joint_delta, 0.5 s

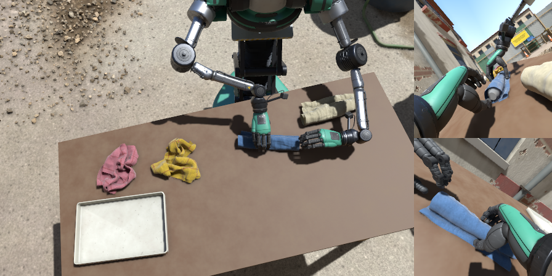R joints 88 30 -106 104 20 -65 102, 555 -9 824, 25 11 -96, 97 -2 25, 53, tips 15 13 125, 21 82 125, 4 81 125, -12 82 122, -27 84 109. L joints 59 29 -47 38 142 -87 -104, 576 149 850, 3 -77 -63, -3 63 -77, 40, tips 15 -20 124, 21 -74 125, 4 -74 125, -13 -75 122, -27 -77 109. Torso joints 229. Base. Camera 1152 -166 2154, -42 -7 -91, 0 100 -7

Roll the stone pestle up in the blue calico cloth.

R497498498497493501504502t501498500i500500500m500500500r500500500l500500500 L493491502511495516502501t500500500i500500500m500500500r500500500l500500500 B500500500
